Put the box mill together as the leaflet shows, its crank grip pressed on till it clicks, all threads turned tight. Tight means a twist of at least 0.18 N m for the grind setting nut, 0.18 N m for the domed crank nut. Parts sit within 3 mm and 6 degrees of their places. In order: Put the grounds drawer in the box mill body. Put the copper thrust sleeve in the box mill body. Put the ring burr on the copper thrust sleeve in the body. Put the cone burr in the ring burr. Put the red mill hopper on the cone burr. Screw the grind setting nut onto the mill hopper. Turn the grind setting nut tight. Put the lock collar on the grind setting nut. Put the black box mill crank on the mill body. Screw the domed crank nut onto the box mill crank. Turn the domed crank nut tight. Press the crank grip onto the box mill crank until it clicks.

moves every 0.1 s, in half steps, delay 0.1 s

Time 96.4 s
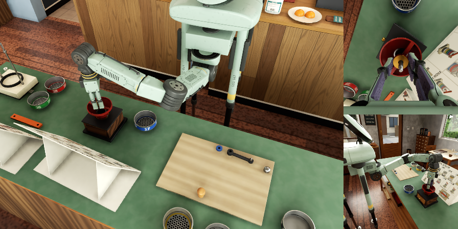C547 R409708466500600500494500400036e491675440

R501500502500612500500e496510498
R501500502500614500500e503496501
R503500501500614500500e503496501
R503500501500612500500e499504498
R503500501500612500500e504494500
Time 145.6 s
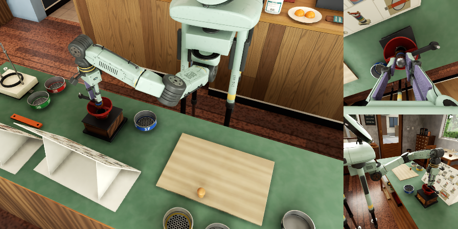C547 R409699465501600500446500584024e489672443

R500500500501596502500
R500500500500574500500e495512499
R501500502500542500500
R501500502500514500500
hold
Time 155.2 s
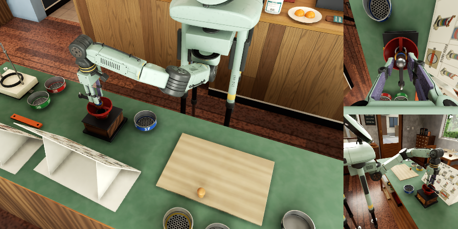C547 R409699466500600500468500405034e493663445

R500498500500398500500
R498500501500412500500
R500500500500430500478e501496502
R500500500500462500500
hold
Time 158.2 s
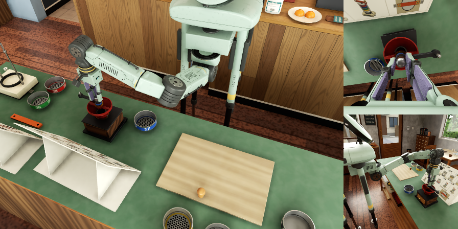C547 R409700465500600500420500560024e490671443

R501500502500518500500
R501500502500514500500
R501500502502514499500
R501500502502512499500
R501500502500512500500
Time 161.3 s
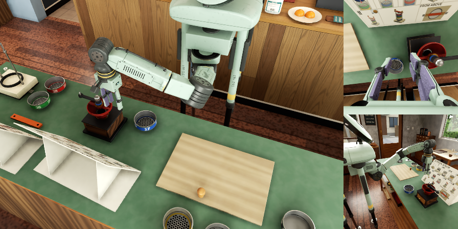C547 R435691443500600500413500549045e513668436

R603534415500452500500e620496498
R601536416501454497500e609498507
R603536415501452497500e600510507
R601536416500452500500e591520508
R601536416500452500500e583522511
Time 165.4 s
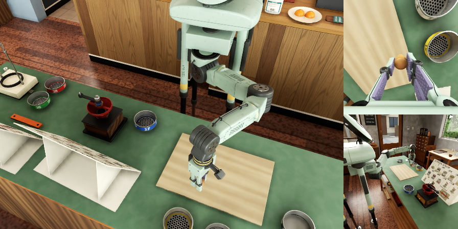C547 R512717378500600500433500426028e572680441

R406450573e469466495
R397464578e463472492
R392470581e456476489
R397474581e451476488
R395472582e444474489
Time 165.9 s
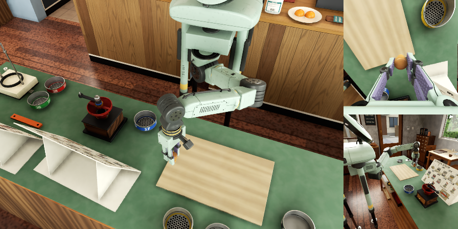C547 R485707399501600500433500426028e561672439

R393472583e437474489
R396472579501502502500e432472492
R396472579e424470494
R395472582e417470498
R397472581e412472501
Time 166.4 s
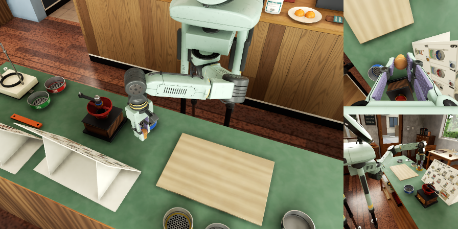C547 R459700419500600500432500427028e546666437

R397472578e408474506
R392470581e397488503
R397472581e391500505
R397474581e391496517
R396472579e393484532
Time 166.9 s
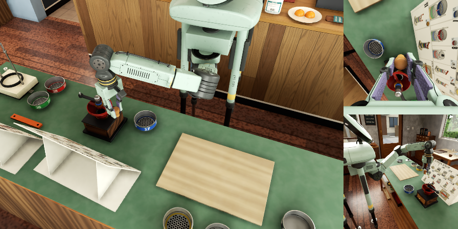C547 R431692441500600500432500427028e519661439

R397472581e393482543
R397474581e394486552
R394476580498502501500e391490563
R396488579e396498567
R403502575e405506567
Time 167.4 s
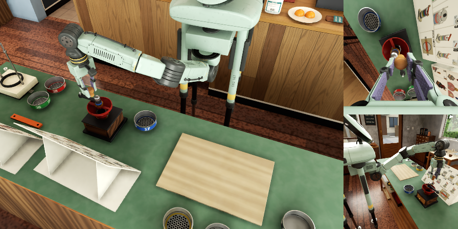C547 R400685465501600500431501427028e483657455

R423516558499500503500e429514552
R447526539e456516531
R471526518
R490522506
R500514500
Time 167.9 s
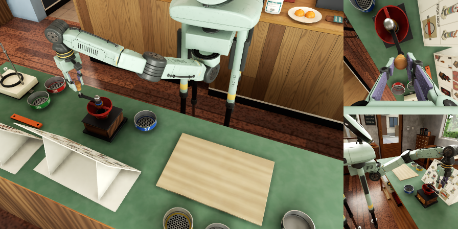C547 R388690475500600500431500427028e471661463

R501508497
hold
hold
hold
R500502500
R498506501
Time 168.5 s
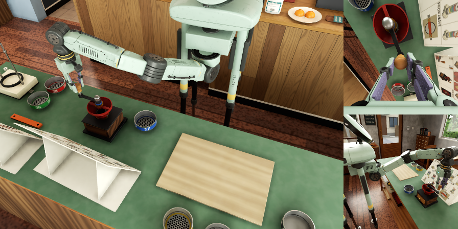C547 R388692475500600500431500427028e472661462

R498510501
R500510500
R502510499
R500510500
R500512500
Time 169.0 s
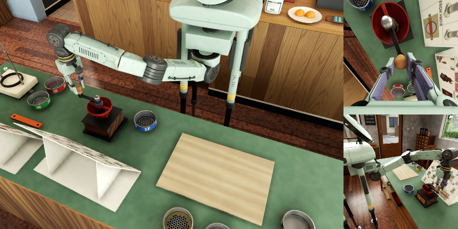C547 R388694475500600500431500427028e472662462

R500510500
R500510500
R500510500
R500510500
R500510500
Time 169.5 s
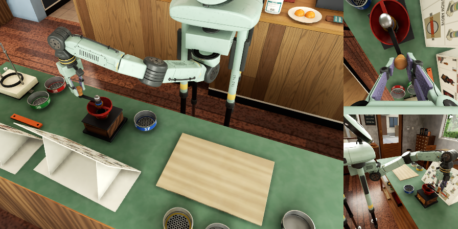C547 R388697475500600500431500427028e472664460

R500510500
R500516500
R500518500
hold
hold
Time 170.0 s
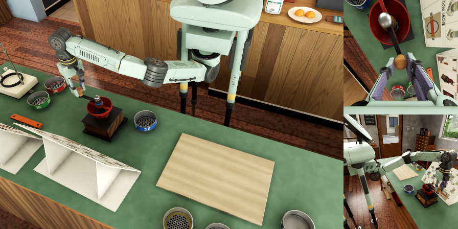C547 R388697475499600499431499427028e473664459

R499506498e503496501
R499500498
R500496500
hold
R500494500
hold
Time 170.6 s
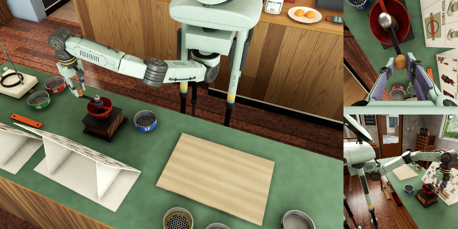C547 R388697475500600500431500427028e473663460

hold
R500500500
hold
hold
hold
R500500500500500500514
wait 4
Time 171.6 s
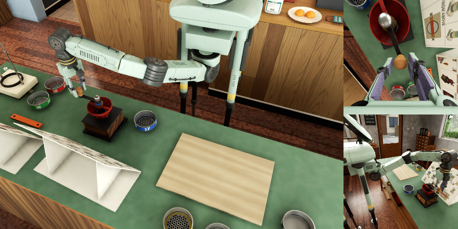C547 R388697475500600499431499427042e473663460

hold
R500492500500500500527
R500474500
R499452503
R498432508
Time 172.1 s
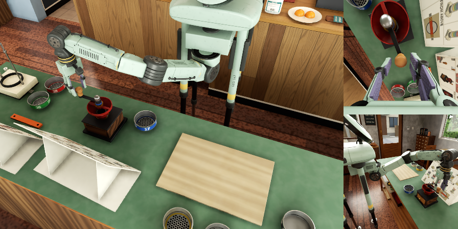C547 R388692475500600500431500427054e472661462

R495434522
R487460552e477480547
R481488577e475488543
R479500585e474496542
R482500579e474500539
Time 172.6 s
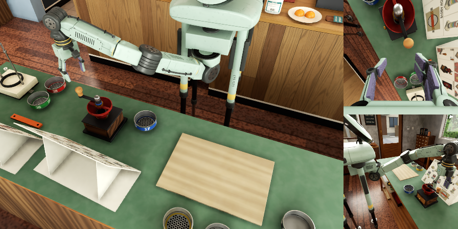C547 R384683488500600500431500427069e467658472

R485500565e478500534
R488500547e485500525
R492502530e491500517
R498502515
R500500507502502499500
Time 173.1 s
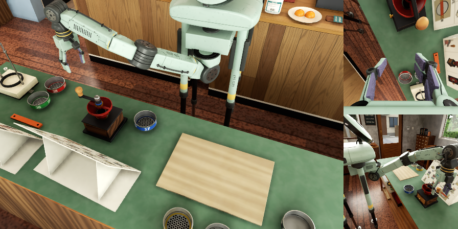C547 R381683501500600499431499427069e462657480

hold
hold
hold
hold
hold
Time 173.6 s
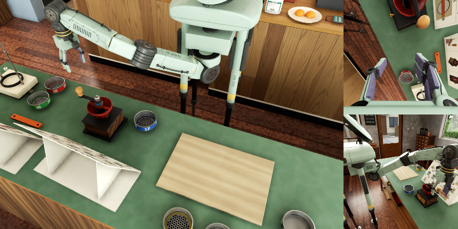C547 R381683502500600500431500428070e461658480

hold
hold
hold
hold
hold
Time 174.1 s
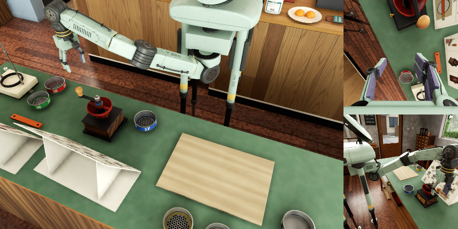C547 R381683502500600500431500428069e461658480

done
